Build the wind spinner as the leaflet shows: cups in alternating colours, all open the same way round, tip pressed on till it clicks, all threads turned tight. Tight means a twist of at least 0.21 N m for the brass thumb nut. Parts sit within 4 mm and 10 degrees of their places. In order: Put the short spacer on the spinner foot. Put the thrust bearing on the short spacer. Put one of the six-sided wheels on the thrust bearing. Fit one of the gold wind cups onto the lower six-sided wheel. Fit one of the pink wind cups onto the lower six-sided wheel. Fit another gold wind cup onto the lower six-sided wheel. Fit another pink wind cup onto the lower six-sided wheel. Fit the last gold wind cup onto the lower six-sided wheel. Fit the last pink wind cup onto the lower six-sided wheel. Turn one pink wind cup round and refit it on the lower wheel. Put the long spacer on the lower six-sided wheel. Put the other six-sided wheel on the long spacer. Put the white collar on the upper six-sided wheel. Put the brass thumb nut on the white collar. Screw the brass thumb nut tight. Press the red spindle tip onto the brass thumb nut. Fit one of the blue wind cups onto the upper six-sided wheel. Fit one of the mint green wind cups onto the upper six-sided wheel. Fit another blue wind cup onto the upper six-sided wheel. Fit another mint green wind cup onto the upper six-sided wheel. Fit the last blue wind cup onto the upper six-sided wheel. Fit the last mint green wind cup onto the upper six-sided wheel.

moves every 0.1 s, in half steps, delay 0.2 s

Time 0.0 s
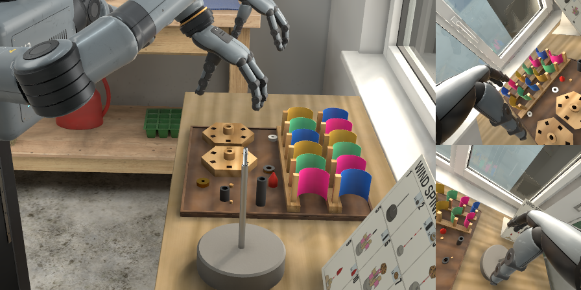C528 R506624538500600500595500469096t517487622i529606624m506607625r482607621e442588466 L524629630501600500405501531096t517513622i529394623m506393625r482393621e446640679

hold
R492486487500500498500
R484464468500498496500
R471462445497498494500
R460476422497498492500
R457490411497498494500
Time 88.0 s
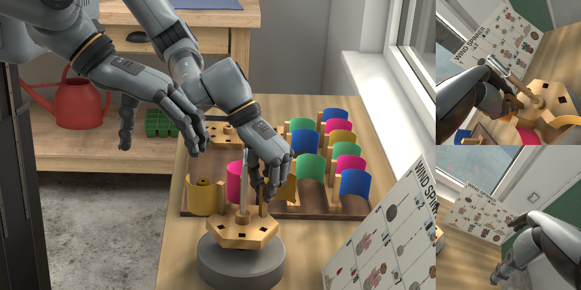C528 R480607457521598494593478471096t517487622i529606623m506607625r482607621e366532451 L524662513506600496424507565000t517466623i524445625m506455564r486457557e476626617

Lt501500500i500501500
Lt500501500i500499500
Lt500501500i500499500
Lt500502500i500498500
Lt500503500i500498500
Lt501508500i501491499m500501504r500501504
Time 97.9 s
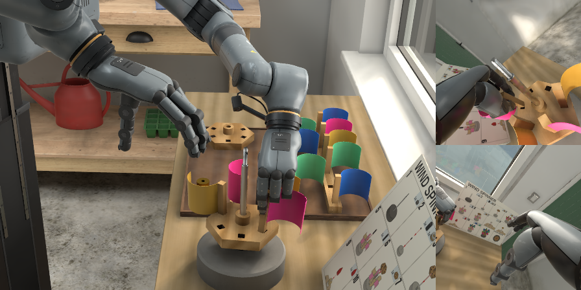C528 R480607457521598494593478471096t517487622i529606623m506607625r482607621e366532451 L524661501499600492509508599000t516464623i524443624m506455564r486457556e495610610

L504506516502464500500
L506506515502462500500
L504506516502464500500
L500506516500464500500
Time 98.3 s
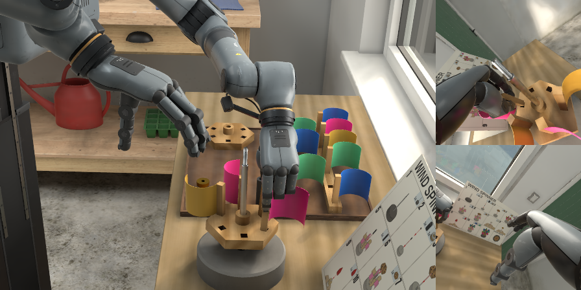C528 R480607457521598494593478471096t517487622i529606623m506607625r482607621e366532451 L525661504500600493487507599000t516464623i524443624m506455564r486457556e491614615

L498506516500464500500
L500504518502464500500
L500504516502462500500
L498504516502462500500
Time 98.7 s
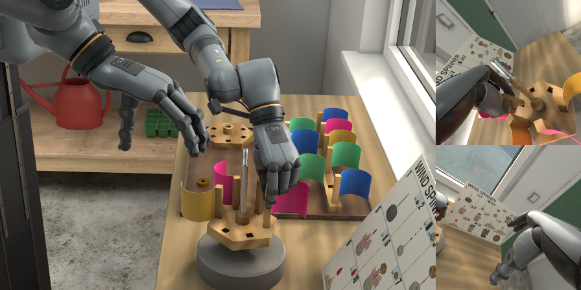C528 R480607457521598494593478471096t517487622i529606623m506607625r482607621e366532451 L525661507502600492460508591000t516464624i524443624m506455564r486457556e485620617

L496504515502464500500
L494504515502464500500
L494504515502462500500
L494504515502464500500e477514491
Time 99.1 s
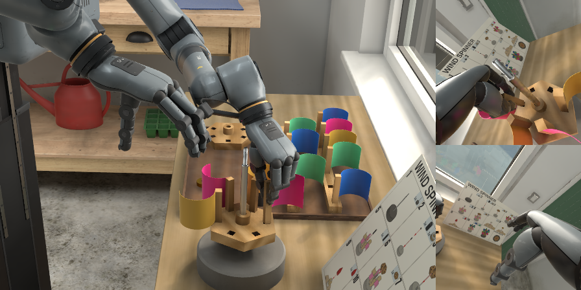C528 R480607457521598494593478471096t517487622i529606623m506607625r482607621e366532451 L525661510504600493436507577000t516464624i524443624m506455564r486457556e478625617

L495504511502472500500
L495504507502480500500
L497504504
hold
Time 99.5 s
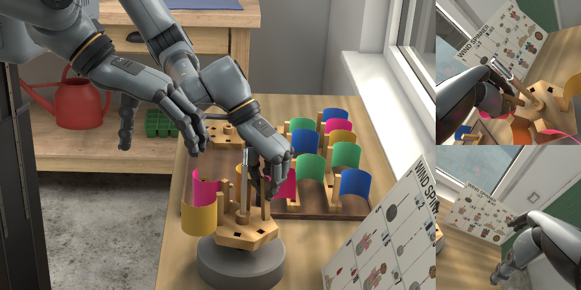C528 R480607457521598494593478471096t517487622i529606623m506607625r482607621e366532451 L524661513505600495420507560000t516464624i524443624m506455564r486457556e473628615

hold
L500508502
L500512500
L498514500
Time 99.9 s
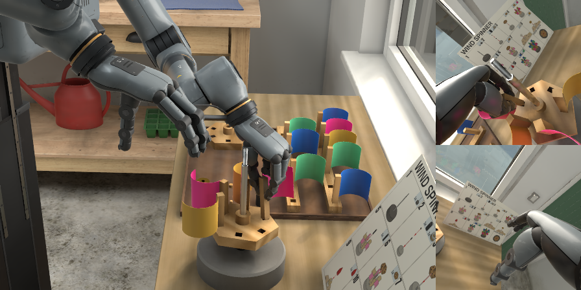C528 R480607457521598494593478471096t517487622i529606623m506607625r482607621e366532451 L523661514506600495417507555000t516464624i524443624m506455564r486457556e472629615

L498516502
hold
hold
Lt507481493
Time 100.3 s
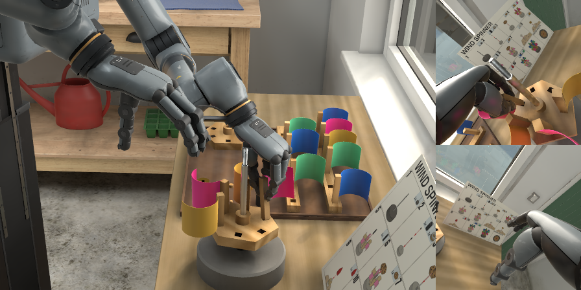C528 R480607457521598494593478471096t517487622i529606623m506607625r482607621e366532451 L523661514506600495417508555000t516464624i524443624m506455564r486457556e472629615

hold
Lt505486495i499512495
Lt502495499i500504499
Lt500501500i500499500
Lt500501500i500498500
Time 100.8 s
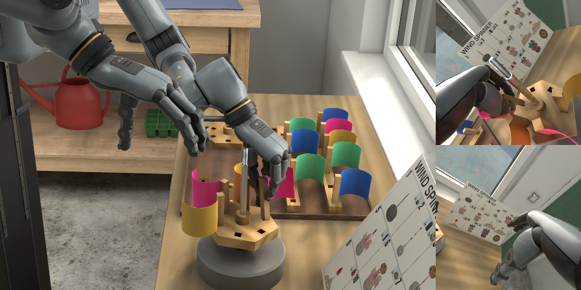C528 R480607457521598494593478471096t517487622i529606623m506607625r482607621e366532451 L523661514506600495417508555000t516465624i524443624m506455564r486457556e471629615

Lt500501500i500498500
Lt500502500i500498500
Lt501506499i501494500m500500502r500501502
Lt501508499i501493500m500501506r500501505
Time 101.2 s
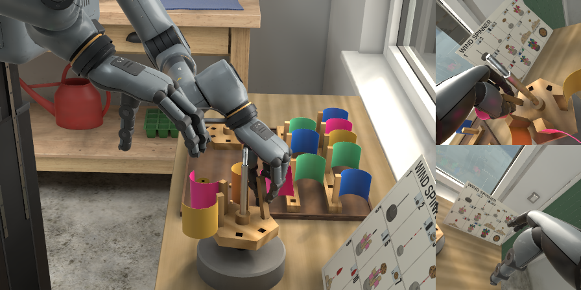C528 R480607457521598494593478471096t517487622i529606623m506607625r482607621e366532451 L523663514505600496417507555003t516467624i525441624m506455563r486457556e471629615

Lt501505500i501496501m500502507r500502506
Lm500501507r500502506
L500498500m500500505r500501505
L500490500t500499500m500499504
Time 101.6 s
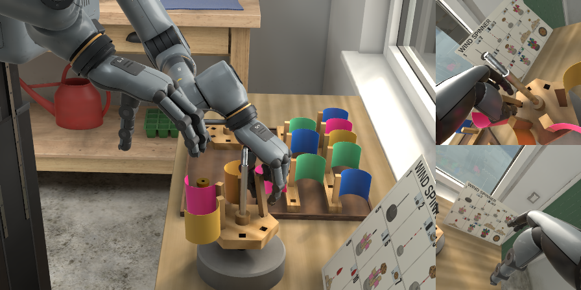C528 R480607457521598494593478471096t517487622i529606623m506607625r482607621e366532451 L523663514505600496417507555012t517474623i525434624m506456569r487459561e471629615

L500478500r500500502
L500464500
L502452504
L510442517500506500500i500499500
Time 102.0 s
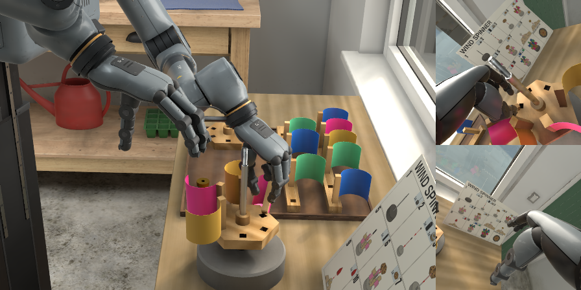C528 R480607457521598494593478471096t517487622i529606623m506607625r482607621e366532451 L523662514505600496417507555012t517474624i525435625m506456574r487460566e472629614

L520440536500512500500
L534462564500514500500
L545488585500516502500
L548508593498518502500
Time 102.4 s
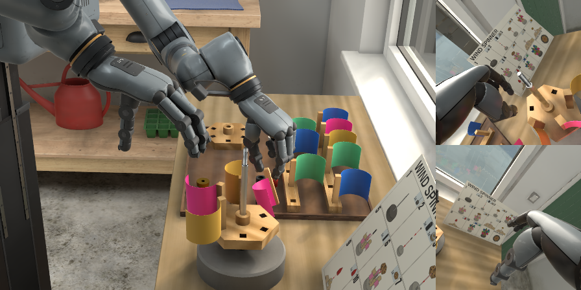C528 R480607457521598494593478471096t517487622i529606623m506607625r482607621e366532451 L526649518506600495419507559012t517473624i525434625m506456575r487460566e475627617

L547518591498518502500
L547524589500516500500e497470577
L547526589500516500500
L547526589500516502500
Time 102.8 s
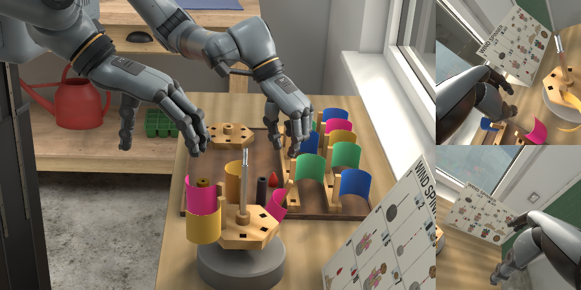C528 R480607457521598494593478471096t517487622i529606623m506607625r482607621e366532451 L536649537504600494428507569012t517473624i525434625m506456575r487460566e475623635

L545526589500516502500
L547526589500516500500
L547528591500516500500
L547526591500516500500
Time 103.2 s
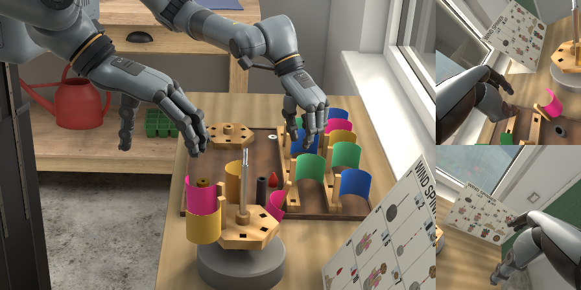C528 R480607457521598494593478471096t517487622i529606623m506607625r482607621e366532451 L546655557503600494437506578012t517473624i525434625m506456575r487460566e474615649

L545526589500516502500
L547526589500516502500
L547526587500518500500
L547526589500518500500
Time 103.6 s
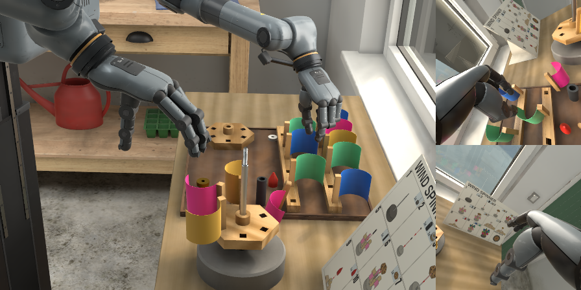C528 R480607457521598494593478471096t517487622i529606623m506607625r482607621e366532451 L556661577501600494448506585012t517473624i525434625m506456575r487460566e475606657

L545524587500518500500
L537520572500516500500
L527516553500512502500
L516508528
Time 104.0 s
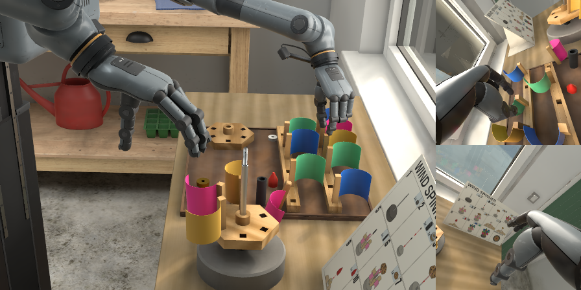C528 R480607457521598494593478471096t517487622i529606623m506607625r482607621e366532451 L566666594501600494458506591012t517473624i525434625m506456575r487460566e479603657

L505502507
hold
hold
L492518501502498498500
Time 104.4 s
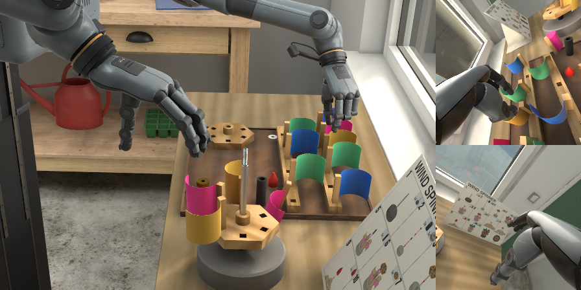C528 R480607457521598494593478471096t517487622i529606623m506607625r482607621e366532451 L571669604499600493465506593012t517473624i525434625m506456575r487460566e482602654

L484536502
L486538502
L496534500t500497500i500504500
L500532500t500495500i499506500
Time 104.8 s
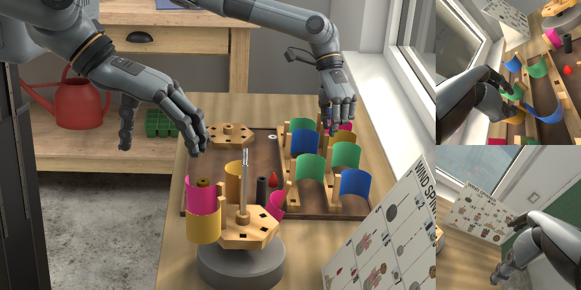C528 R480607457521598494593478471096t517487622i529606623m506607625r482607621e366532451 L569673604500600494464506593012t517473624i525434625m506456575r487460566e481604655

L500528500i499506500
L500516500t500496500i499506500
Lt500496500i499506500
Lt500496500i499507500
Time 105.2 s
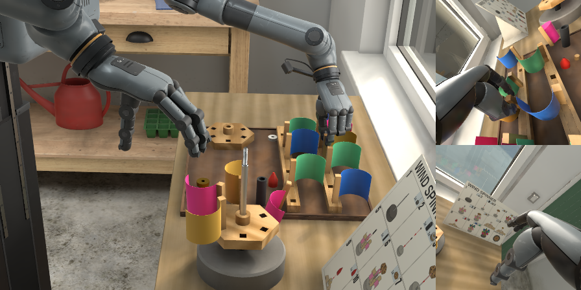C528 R480607457521598494593478471096t517487622i529606623m506607625r482607621e366532451 L568680604500600494464506593005t517469624i525439625m506456575r487460566e481607652

Lt501498499i500505498
Lt501491497i499511495m500500498r500500498
Lt502484494i499516492m500500497r500500497
Lt502482494i498518492m500500497r500500497
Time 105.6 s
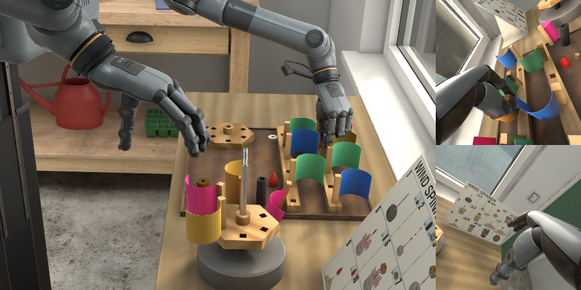C528 R480607457521598494593478471096t517487622i529606623m506607625r482607621e366532451 L568681604500600494464506593001t516467624i524444626m506456575r487460566e481607652

Lt503482494m500500497r500500497
L500498502m500500497r500500497
Lm500500497r500500497
L500498502m500500497r500500497
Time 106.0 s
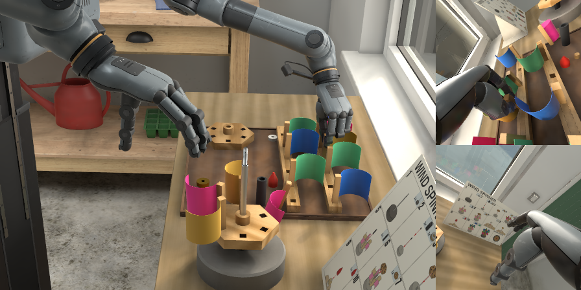C528 R480607457521598494593478471096t517487622i529606623m506607625r482607621e366532451 L568681604500600494464506593000t516466623i524444625m506456571r487460563e481607652

hold
Lm500500497r500499498
hold
L500496502i498519491m500500497r500499498
